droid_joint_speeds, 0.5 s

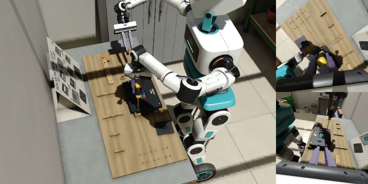R joints 76 68 -74 102 -49 71 -67, 426 -178 1048, -6 76 -64, 100 8 0, 20. L joints 116 32 -104 100 -68 87 131, 443 127 1065, 0 0 -100, 92 -40 0, 33. Torso joints 394. Base. Camera 665 1165 2312, -13 -63 -76, -98 20 0

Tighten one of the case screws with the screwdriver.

[0.00, 0.00, 0.00, 0.00, 0.00, 0.00, 0.00, 0.84, -0.07, 0.01, 0.10, 0.01, -0.06, 0.06, -0.79, 1.00, 0.000, 0.000, 0.000, 0.000]
